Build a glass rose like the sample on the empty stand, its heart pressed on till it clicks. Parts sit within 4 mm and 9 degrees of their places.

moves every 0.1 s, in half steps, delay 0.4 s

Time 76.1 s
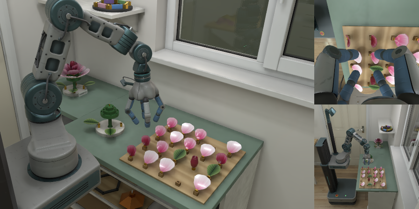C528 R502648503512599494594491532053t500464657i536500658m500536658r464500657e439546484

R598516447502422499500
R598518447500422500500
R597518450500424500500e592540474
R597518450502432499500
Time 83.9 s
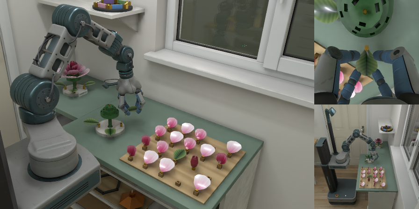C528 R480665554517599504557487581045t500468657i532500658m500531657r469500657e434557506

Ri489498496m501491497r508498497
Ri489498496m501491497r508498497
Ri489498496m501491497r508498497
Ri489498496m501491497r508498497
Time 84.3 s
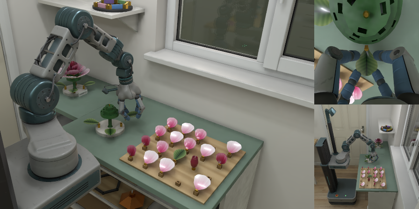C528 R480669553517599504557487581045t500468657i532500658m500531657r469500657e435559507

Ri489498496m501491497r508498497
R492504499i489498496m501491497r508498497
R482510496499500498500i489498496m501491497r508498498
R478514496i489498496m501491497r508498498
R480514497i489498496m501491497r508498497
R489512498i489498496m501491497r508498497
R497508500i489498496m501491497r508498497
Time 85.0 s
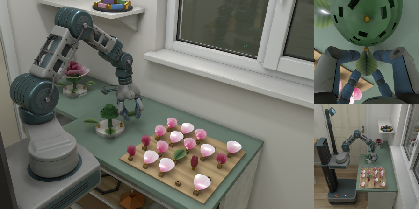C528 R478670553517598504557487581045t500468657i532500658m500531657r469500657e434559507

R500506500i489498496m501491497r508498497
R500506500i489498496m501491497r508498497
Ri489498496m501491497r508498497
Ri489498496m501492497r508498497
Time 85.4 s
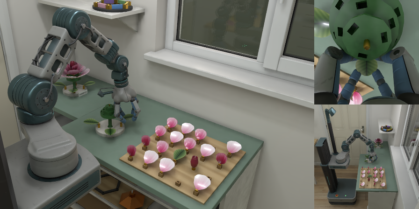C528 R476672553517598503557487581045t500468657i532500658m500531657r469500657e433559508

Ri489498496m501492497r508498497
Ri489498496m501491497r508498497
Ri489498496m501492497r508498497
R500506500i489498496m501492497r508498497
R500510500i489498496m501492497r508498497
R502512499500500503500i489498496m501492497r508498498
R502510499499500506500i489498496m501492497r508498498
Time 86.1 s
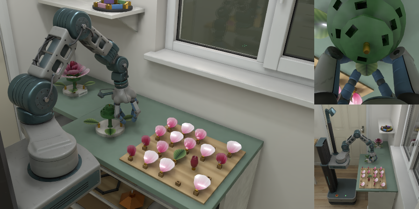C528 R476673553517598503557487581045t500468657i532500658m500531657r469500657e433560508

R503506500499500506500i489498496m501492497r508498497
R503504500i489498496m501492497r508498497
R500502500500500503500i489498496m501492497r508498497
Ri489498496m501492497r508498497
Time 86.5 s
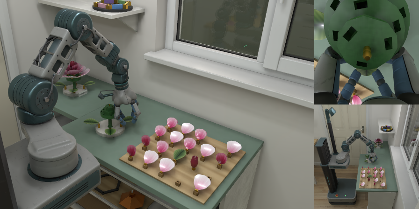C528 R476675552516599503557488581045t500468657i532500658m500531657r469500657e434560509

Ri489498496m501492497r508498497
R500500500i489498496m501492497r508498497
Rt500504499i492498497m501494498r506498498
Rt500501499i497499499m500498499r502499499
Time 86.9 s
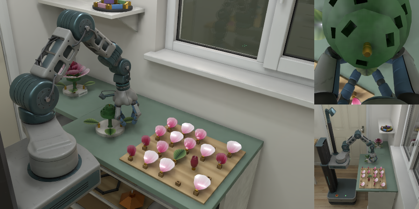C528 R476676553513599503558490581045t500468657i532500658m500531657r469500657e436561510

Rt500499500i501500500m500501500r499500500
Rt500497500i503500500m500503500r497500500
Rt500496500i504500500m500504500r496500500
hold
Rt500499500i503500500m500503500r497500500
hold
R500498500
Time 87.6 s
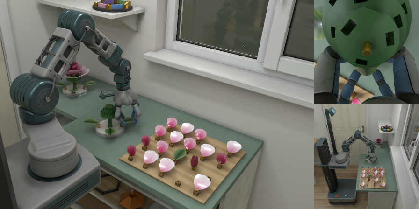C528 R476676553513599503558490581051t500464657i535500658m500534657r466500657e436561510

R503490500m500501500
R506478501t500499500i500500499
R508460501
R508442501
R508420501
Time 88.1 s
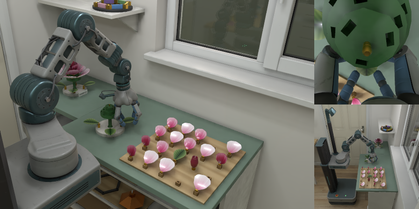C528 R476676553513599503558490581055t500463657i538500658m500537657r463500657e436561509

R510402500m500499500e477468465
R512402496t500503499i495500499m500494499r505500499e478474466
R515414490t500499500i501500500m500499500r500500501
R529440472500496500500t500503500i496500499m500496499r504500499
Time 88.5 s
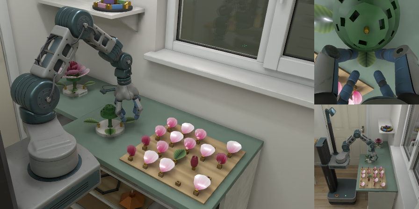C528 R477668553513599503558490581056t500462657i538500657m500537657r463500657e435558507

R545466453500490500500t500500501i501500501m500502501r498500501
R563490430498482501500r499500500
R574504418498474501500i501500501
R579514411500464500500m500501500
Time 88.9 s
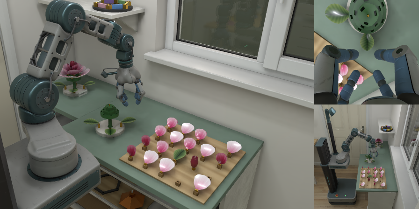C528 R480646551513599503557490581053t500463657i536500657m500535657r465500657e431550498

R581520410499458498500
R581526410499456498500
R579530411498456501500
R578530410498456501500e564514479
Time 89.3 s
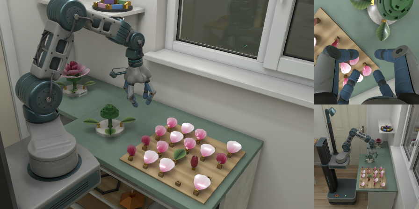C528 R492644539513599505547490588053t500464658i537500657m500536658r464500657e435548493

R578530410500458500500e564520476
R576530414500462497500
R574534418499470498500
R559542435500480500500
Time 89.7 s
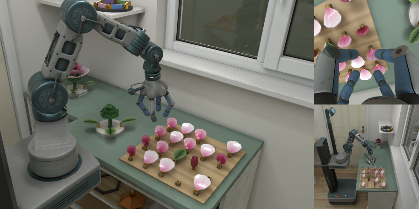C528 R510650517510599508512490599054t500464658i537500658m500536658r464500657e449549486

R542546455500488500500
R521540478
R507528493
R502516499
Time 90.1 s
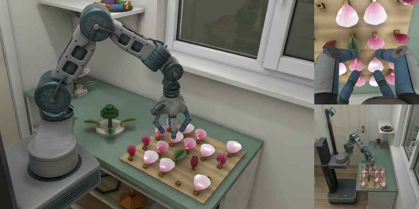C528 R526658499508599511487490599054t500464658i537500658m500536658r464500657e464553481

hold
R500500500
hold
hold
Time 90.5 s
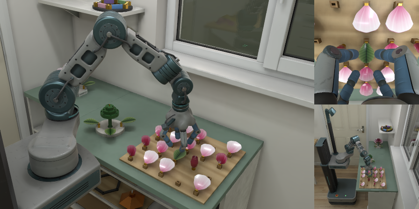C528 R530665495507599511483490598054t500464658i537500658m500536658r464500657e469556480

hold
R501508502
R502520503
R503538505
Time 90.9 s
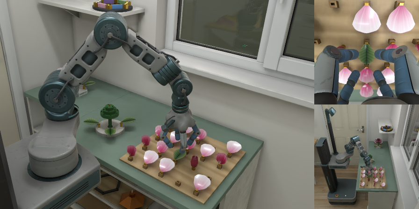C528 R530665495508599511483490598054t500464658i537500658m500536658r464500657e469556480

R503548505
R503544505
R502534503
R501522502
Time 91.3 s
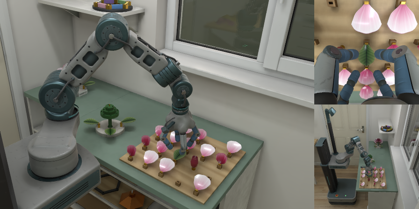C528 R531670495508599511483490598054t500464658i537500658m500536658r464500657e472558481

R501512502
hold
hold
Rt500506500i495500500m500495500r505500500
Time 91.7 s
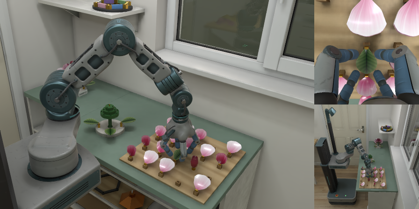C528 R531678496507599511483490598054t500464658i537500658m500536658r464500657e476562481

hold
Rt500506500i495500500m500495500
R500500500t500500499i500500499m500495500r505500500
Ri500500499m500500499r502500500
Rt500506498i493500498m500495498r504500498
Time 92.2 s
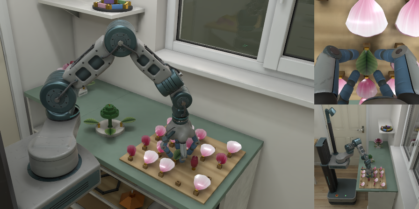C528 R531678496508599511483490598049t500466658i535500658m500534658r466500657e476562482

Rt500510498i488500497m500490497r508500497
Rt500509498m500490497
Rr508500497
hold
R500500500502500499500
R499498498505500497500r508500497
R499494498507500495500
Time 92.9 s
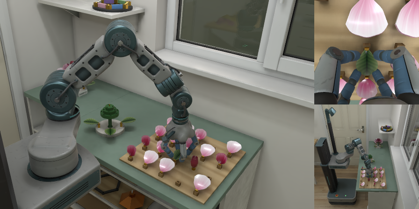C528 R531678496508599511483490598044t500468658i533500658m500531658r469500657e476562482

R499492498507500495500
R499490498505500497500
R499486498
R500480500
R501480502
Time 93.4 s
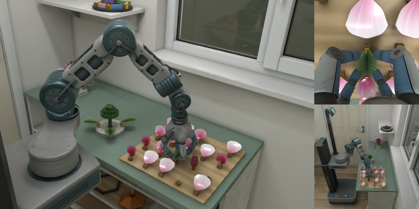C528 R531677496510598514483488598044t500468658i533500658m500531658r469500657e475561480

R500484500
hold
hold
hold
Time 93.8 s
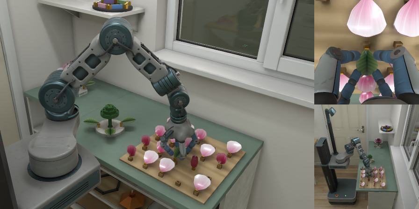C528 R531674496511598516483486598044t500468658i533500658m500531658r469500657e473559479

R500490500
R500476500
R497454502
R493434507
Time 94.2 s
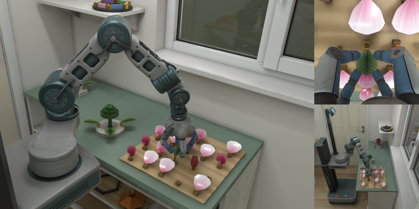C528 R531672496511598516483486598044t500468658i533500658m500531658r469500657e472558479

R478428518500496500500m501490496
R459434532500494500500
R438450551500490500500
R420462567500488503500
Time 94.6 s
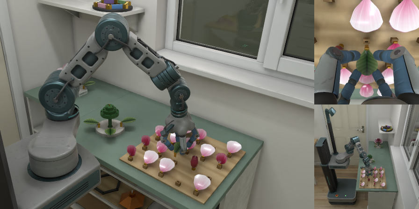C528 R531665496511598516483486598044t500468658i533500658m500531658r469500657e467554479

R409468575500484503500
R405470578498480501500
R403472581500476500500
R405474583501474502500
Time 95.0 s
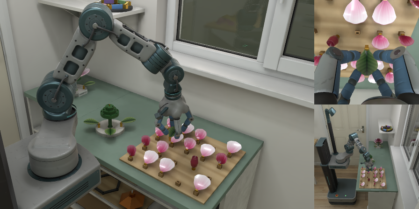C528 R521653505511598516478486597044t500468658i533500658m500531657r469500657e453548482

R406478585500474503500m501490496e445500510
R408482588500472503500m501490496
R409486592500472500500m501490496
R413490594500474500500m501491497
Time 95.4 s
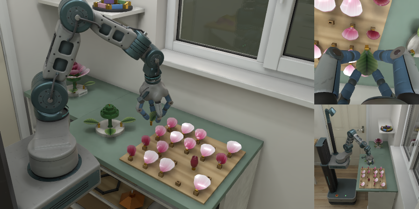C528 R503647520509598517465487593044t500468658i533500658m500531657r469500657e441545483

R414494596501472502500i489499496m501491497r508499497
R415496598501472502500i489499496m501491497r508499497
R418496595501474502500i489499496m501490497r508499497
R420496591500474500500i489499496m501490497r508499497
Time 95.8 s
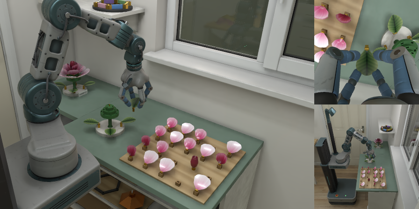C528 R483643539505598518448487584044t500468658i533500658m500531657r470500657e431545486

R429502580500476500500i489499496m501490497r508499497
R442512566501480502500m502490497e489526540
R461532545501484502500m502490497e494524533
R477556524503488500500i489499496m502490496r508499497
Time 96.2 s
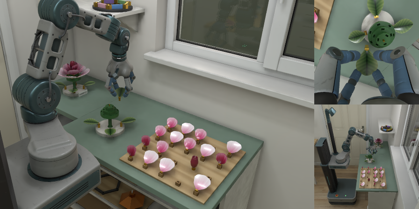C528 R463642562500598518431487571044t500468658i533500658m500531657r469500657e427548496

R493578507503492500500i489499496m502490496r508499497
R500590497500494500500i489499496m502490496r508499497
R501580494m502491497r508499498
R502562496i489499496m502491497r508499497
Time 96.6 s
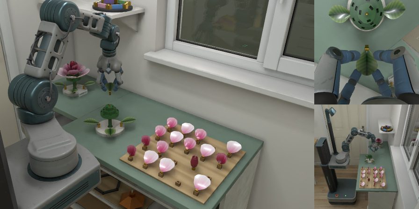C528 R451646574497599517421487560044t500468658i533500658m500531657r469500657e426553505

R502540496i489499496m502491497r508499497
R502526496i489499496m502491497r508499497
R502512499i489499496m502491497r508499497
Ri489499496m502491497r508499497
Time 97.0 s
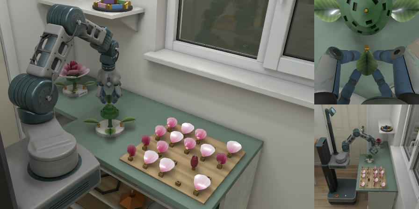C528 R451664575496599517419487557044t500468658i533500658m500531657r469500657e429558510

R500500500i489499496m502491497r508499497
Ri489499496m502491497r508499497
Ri489499496m502491497r508499497
Ri489499496m502491497r508499497
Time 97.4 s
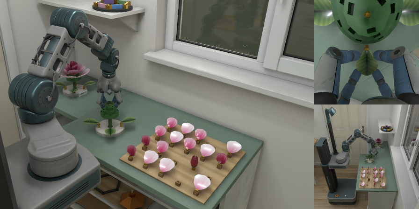C528 R451668574497598517419487557044t500468658i533500658m500531657r469500657e430560512

R500500497i489499496m502491497r508499497
R502504489i489499496m502491497r508499497
R504508482502500499500i489499496m502491497r507499497
R505514479i489499496m502491497r507499497
R503516480i489499496m502491497r508499497
R502514486i489499496m502491497r508499497
R501508494i489499497m502491497r508499498
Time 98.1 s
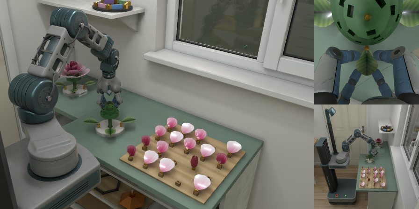C528 R451669573497598517419487558044t500468658i533500658m500531657r469500657e430559511

R499506498i489499496m502491497r507499498
R500506500i489499496m502491497r507499497
Ri489499496m502491497r508499497
Ri489499496m502491497r508499497
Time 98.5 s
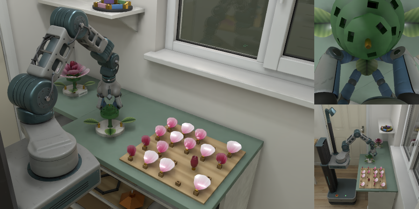C528 R452672570497598518419487557044t500468658i533500658m500531657r469500657e430559510

Ri489499496m502491497r507499497
R500500500i489499496m502491497r507499498
Ri489499496m502491497r507499498
R500504500501500502500i489499496m502491497r507499498
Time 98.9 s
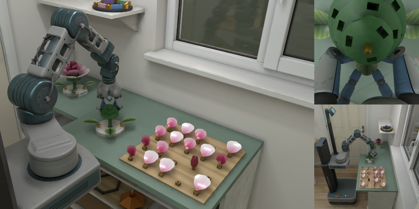C528 R452673570497598518419487557044t500468658i533500658m500531657r469500657e431560511

R500510500i489499496m502491497r508499497
R501512502498500501500i489499496m502491497r508499497
R500510503494498499500i489499496m502491497r508499497
R500506503i489499496m502491497r507499497
R501504502496500498500i489499496m502491497r507499497
Ri489499496m502491497r507499498
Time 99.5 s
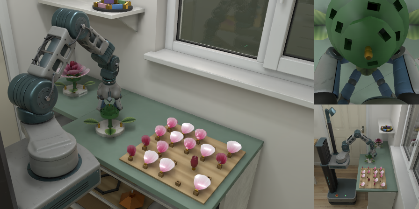C528 R452675570496598518419487557044t500468658i533500658m500531657r469500657e431561511

R500502500i489499496m502491497r507499498
Ri489499496m502491497r507499498
Ri489499496m502491497r508499497
Rt500506498i492499497m501493498r506499498
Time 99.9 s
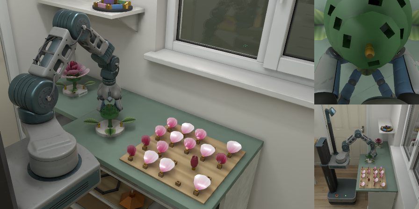C528 R452676570497599514419489557044t500468658i533500657m500531657r469500657e431562513

Rt500502499i497500499m500498499r502500499
Rt500499500i501500500m500501500r499500500
Rt500497500i503500500m500503500r497500500
Rt500495500i505500500m500505500r495500500
hold
Ri501500500
hold
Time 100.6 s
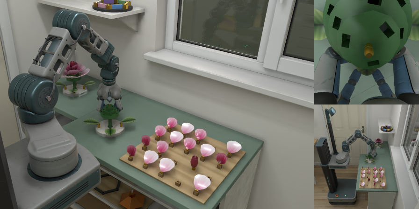C528 R452676570497599514419489557047t500467658i534500658m500533658r468500657e431562513

R500498500r499500500
R500488503
R499476506
R499454508
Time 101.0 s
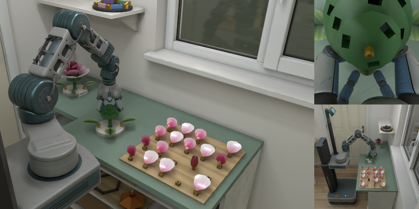C528 R452676570497599515419489557056t500462658i538500658m500537658r464500657e431562513

R499434508e484482477
R500410510
R500396507t500497500i503500500m500503500r497500500
R506402498
